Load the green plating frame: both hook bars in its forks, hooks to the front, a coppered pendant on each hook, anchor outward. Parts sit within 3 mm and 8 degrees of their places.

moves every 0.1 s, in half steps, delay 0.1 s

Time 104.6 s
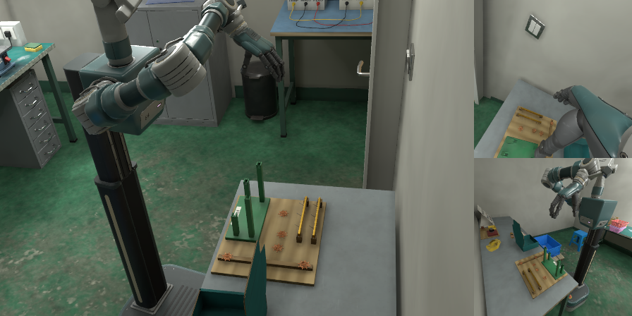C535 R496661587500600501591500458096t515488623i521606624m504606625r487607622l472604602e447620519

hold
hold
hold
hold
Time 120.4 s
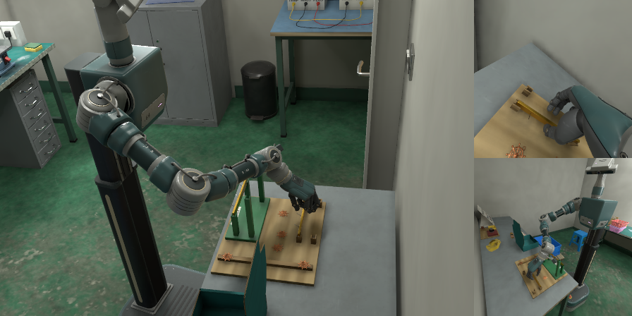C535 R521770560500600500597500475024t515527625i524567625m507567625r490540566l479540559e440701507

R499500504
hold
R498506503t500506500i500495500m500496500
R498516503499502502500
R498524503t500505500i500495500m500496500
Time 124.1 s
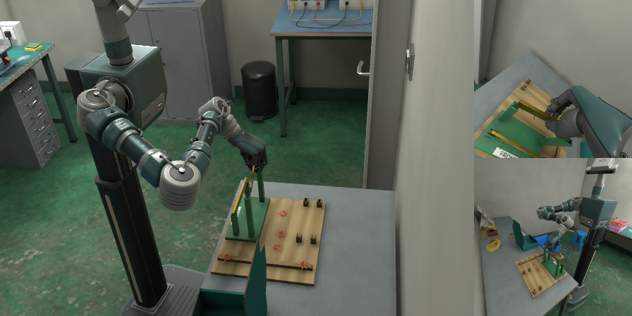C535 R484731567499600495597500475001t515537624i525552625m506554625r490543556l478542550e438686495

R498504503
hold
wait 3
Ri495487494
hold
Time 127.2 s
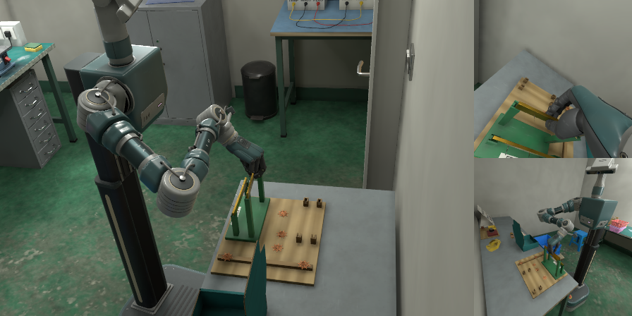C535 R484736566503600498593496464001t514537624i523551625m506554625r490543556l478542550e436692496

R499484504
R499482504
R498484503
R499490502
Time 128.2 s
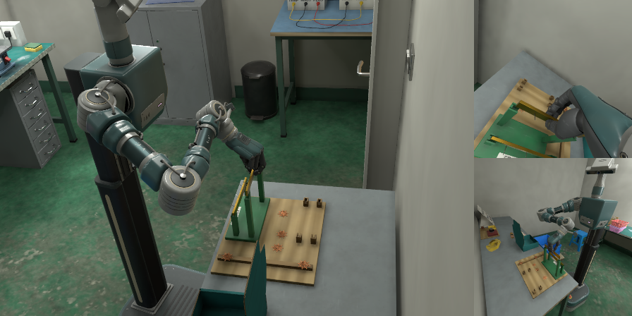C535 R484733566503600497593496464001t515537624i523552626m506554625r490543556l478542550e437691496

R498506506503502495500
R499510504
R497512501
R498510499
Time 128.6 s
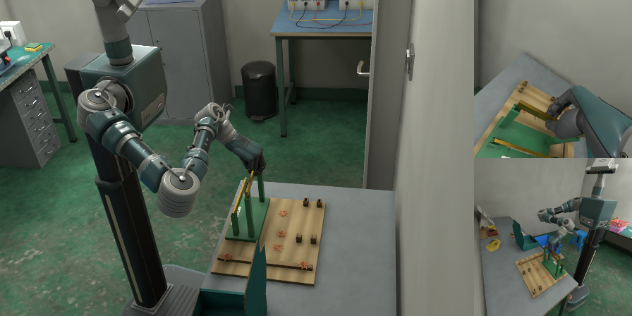C535 R484734567506600500593494463001t515537624i523552626m506554625r490543556l478542550e436692496

R498510499498500499500
R499510502496500499500
R499510504493500503500
R501510506492500502500
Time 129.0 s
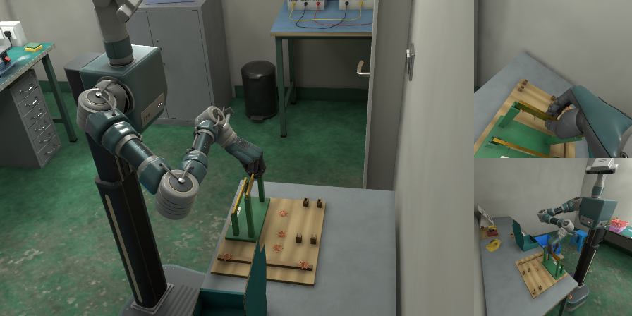C535 R484737567507600499593493463001t515537624i523552626m506554625r490543556l478542550e435694496

R501510506492500502500
R498506506493500503500
R498502506
hold
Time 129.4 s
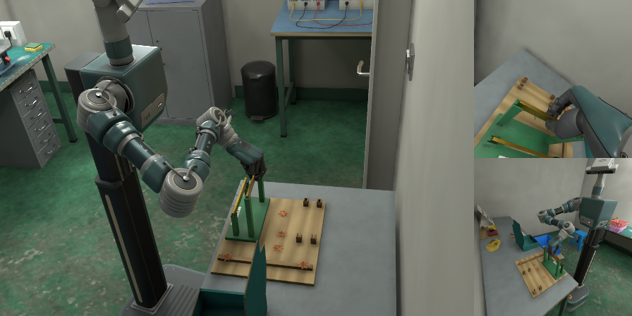C535 R484739567505600494593493464001t515537624i523552626m506554625r490543556l478542550e437694498

hold
R499498502t504517494i498489495
Rt502507498i499495498m500497499
Rt500499500i500501500m500501500
R499496502500498500500t500499500
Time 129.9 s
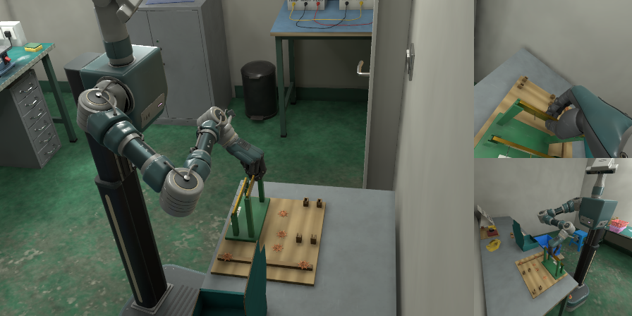C535 R484739567504600493593493464001t515537624i523552625m506554625r490543556l478542550e438694499

R499484502503494502500t500499500i499502500m500502500e498482489
R499470502507488505500t500498500i499502500m500502500
R501462503508484506500t500496500i499505500m500505500
R501462503507484507500t501491500i500512500m500510500r500499502l500499501
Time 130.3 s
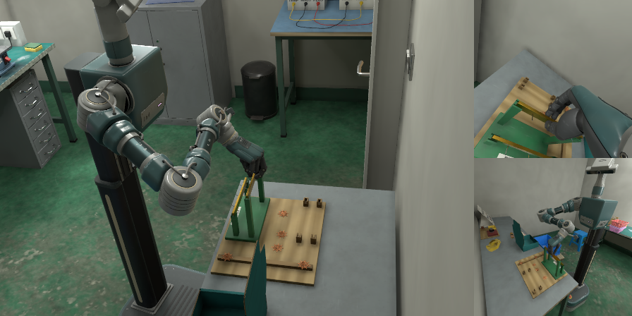C535 R484736567503600496594496467006t514534625i522554626m506556626r490543556l478542550e437691497

R499476502505490506500t501494500i501511500r500498506l501498505
Rr500499504l501497505
R499498502500498500500r500499506l501499506
Rr500499505
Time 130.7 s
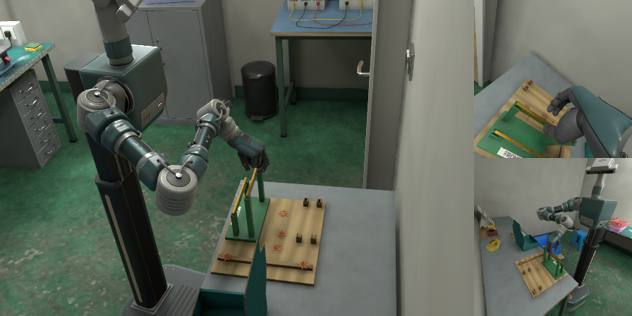C535 R484731567500600500597500475023t515527625i523566626m506566626r490541560l479540555e436688494

Rr500499505
Rr500500501l500500501
R499500504t500496501i500506501m500496497
Rt499484502i498519502m499484485
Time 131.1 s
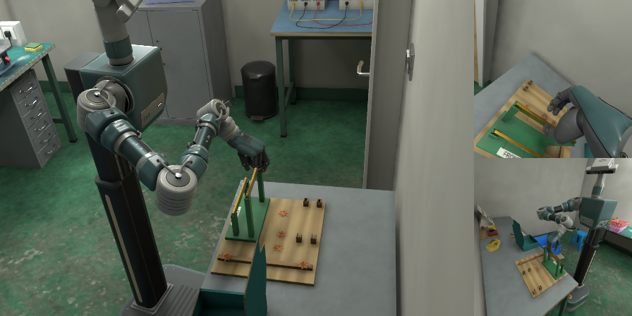C535 R484731567500600500597500475024t515527625i523566626m506566626r490540565l479540558e436688493

Rt500471500i497531500m499477467r500500501
Rt500467497i493530497m500483457l500500501
Rt501476496i494520496m501493470
Rm501499486
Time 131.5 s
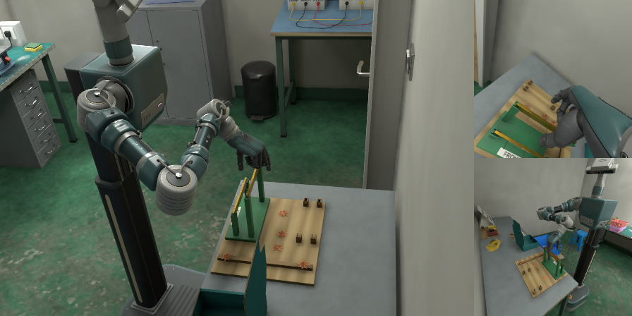C535 R484731567500600500597500475054t515500625i520597626m505543592r490540565l479539559e436688494

Ri498503499m500500495
Rm500501496
hold
hold
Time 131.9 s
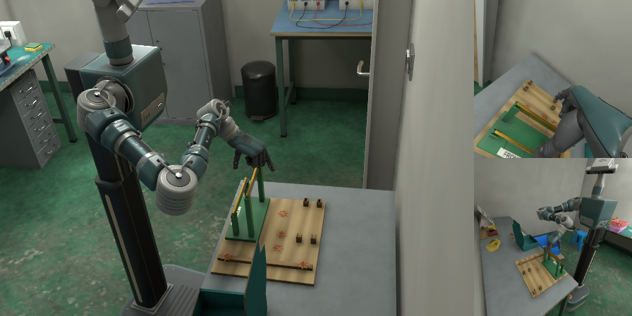C535 R484731567500600500597500475071t515488623i515606624m506543576r490540566l478539559e436688494

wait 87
R505500493500496500500t499506502i500498501
R514502480497492501500t500514502i500493502
R529504462494482501500t500516500i500489502
R540506445494474501500t500513496i500488501e462470459
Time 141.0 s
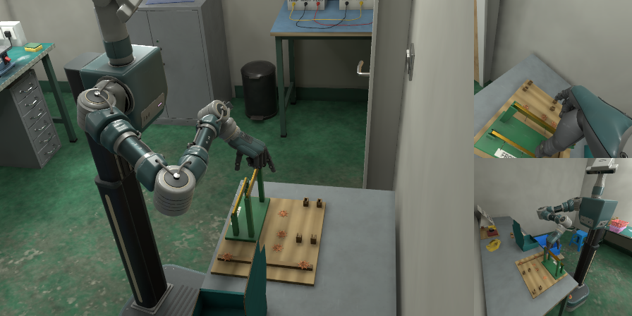C535 R485731565500600499598500478064t515494624i515603625m506543575r490540566l478539559e434687492

R547510432494472501500t500510490i500489495e456470458
R547516428494474501500t501511484i500490490e457476463
R544528429494478501500t500506490i500489484e460486470
R540538428497484501500t500504492i501491487
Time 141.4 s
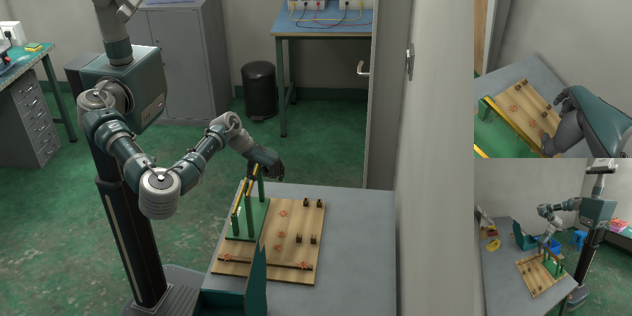C535 R494734552499600495600501496038t516512615i515586621m506543575r490540566l478539559e427682484

R533548428502490501500t500503496i501497492
R530552428503494502500t500502499i500500501
R529554430503494502500t500509498i501493499m500500497r500500498l501500499
R529556430502494501500t500503499i500497498m500500499r499500500l501500500
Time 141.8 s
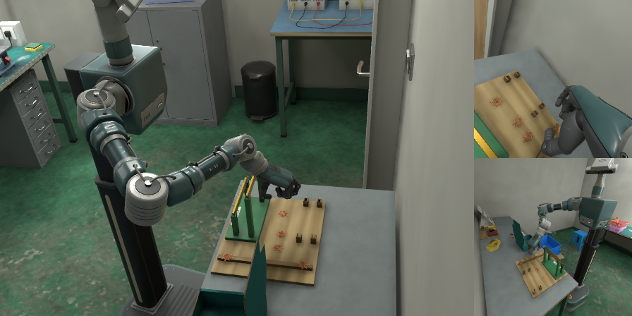C535 R502743537498600495600502505029t516517607i516579609m506543575r490540566l478539559e420682480

R528558434498488499500t500507498i501493496m500500498r500500498l500500498
R527560436494482498500t500496500i500503500m500500501r500500501l500500501
R522564440491476496500e502502501
R523566443489472495500e507504505
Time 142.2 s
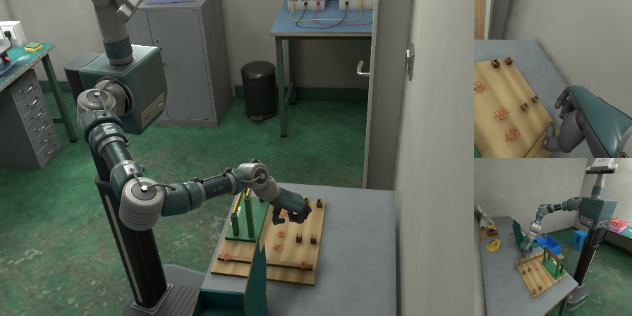C535 R508755523498600494599503513021t516522606i517572606m506543573r490540564l479539558e417685479

R520566446488470492500m500500501
R519568452490470493500t500499500
R513564463492476494500
R510558475493486495500
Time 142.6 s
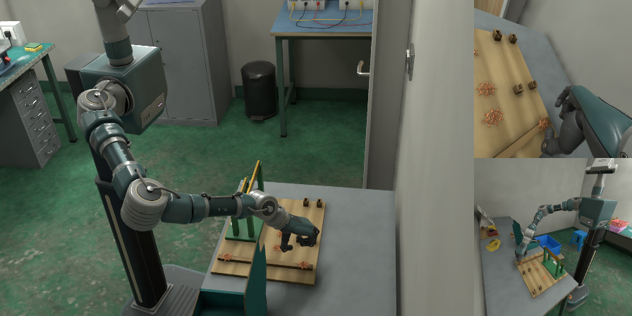C535 R513769511504599487594501533027t516517606i516576608m506543574r490540566l479539560e419686481

R504544491495494497500
R500528500
R501510503
R498504503500500500500
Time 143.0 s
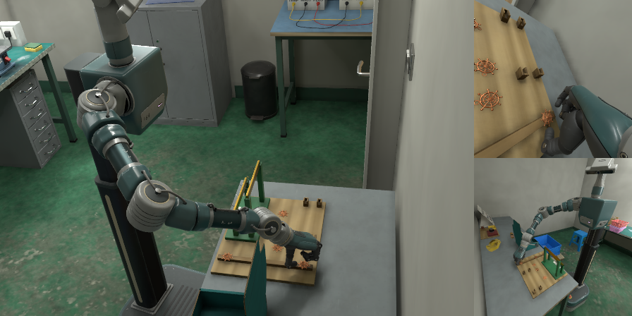C535 R515778507507599484592500539027t516517606i516576608m506543574r490540566l479539560e421690483

hold
hold
R497508505t500503500i500497500
R495516507499498502500t500505500i500495500
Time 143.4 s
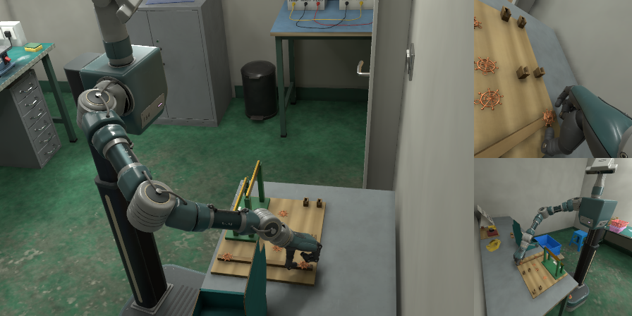C535 R515779507507599485592500539027t516517606i516576608m506543574r490540566l479539560e421690484

R495516507i500495500
Rt501503500i501495500
Rt501502500
Ri500498500
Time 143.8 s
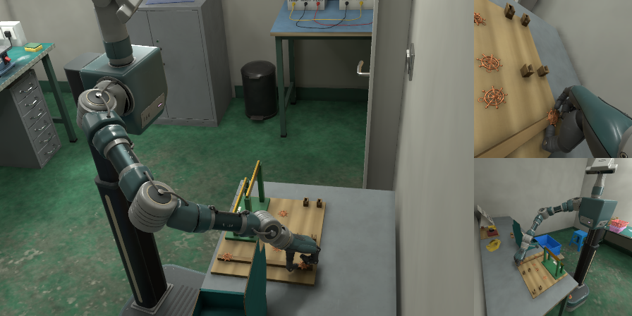C535 R514782508506599484592500540020t516522606i517571608m506543574r490540566l479539560e422692485

Rt500500499i500496499
Rt500509497i501489495m500500497r500500498l500500498
Rt501517494i503483491r500500497
Ri503484492m500500497l501500497
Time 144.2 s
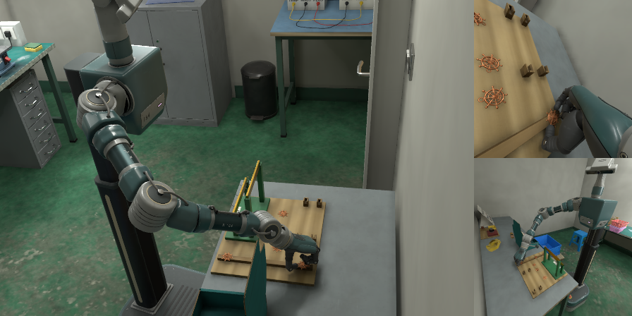C535 R514782508506599484592500540019t517522606i517569608m506543574r490540565l479539559e422691485

R499496502i503483493m500500497r500500497
R498488503t501516494i503484493m500500497r500500497l501501498
R497468508t501514494i503485494m500500497l500500498
R499448516499502497500t500513495i502487495m500500497r500500497l500500498
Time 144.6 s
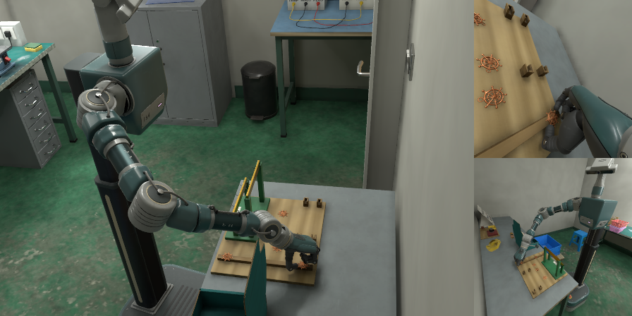C535 R514781508506599484592501540019t517522607i517569608m506543569r490540562l479540556e421691484

R496426531499506497500t500511496i502488496m500500497l500500498e490472483
R493412546497508498500t500509496i501489495m500500497r500501497l500501498
R495400557497510498500t500508497i502490496m500500497l500501498
R494402561497510498500t500507497i501492496m500501498r500501498l500501498
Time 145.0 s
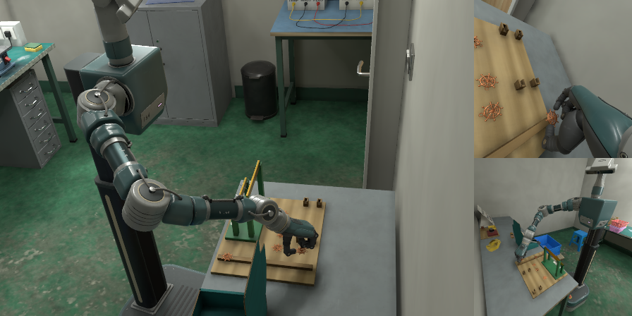C535 R514767513507598483593499537019t517522607i517569609m506544566r490540559l479540553e419686481

R494398561497510498500t500506498m500501498r500501498
R493400563497510498500t500505498i501493497m500501499l500501499
R489402565496510495500r499501499e517468500
R481410567494510491500r499502499e514474500
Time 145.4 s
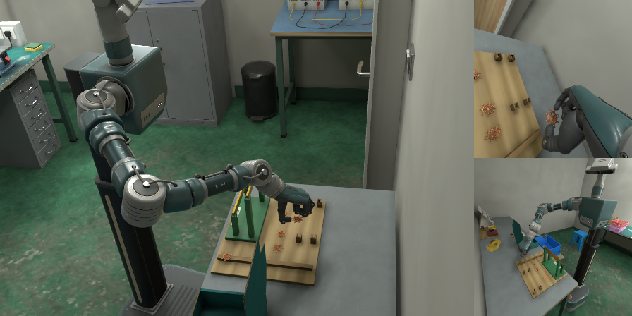C535 R512747524508598481595498530019t517522607i517569608m506545563r490542556l478541551e419681480

R462426566493506478500e495494497
R441446568489502466500r500501500e477516491
R416470569487498452500e460542492
R405480571485496444500
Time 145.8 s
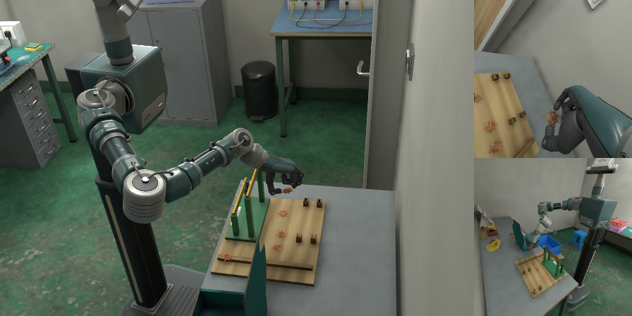C535 R506731537521595475596486526019t517522607i517569608m506545563r490543556l478542551e419680479

R401488570485494441500
R405492568482494441500
R410502560478492444500e455582520
R415514549477490445500e452568520
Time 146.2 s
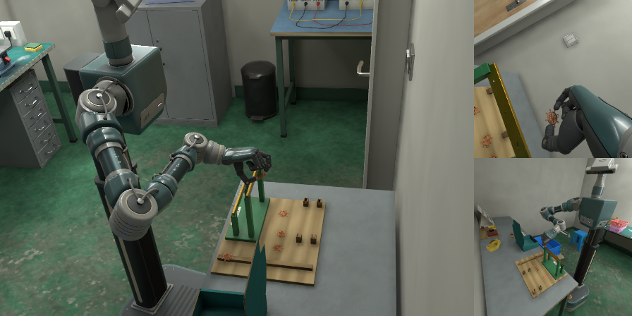C535 R488727550557576468582452531019t517522607i517569608m506545563r490543556l478542551e410695480

R425534528471486451500e443548509
R434556508465482456500e441528501
R456566494466484469500e456510494
R477562487472486481500e475500495
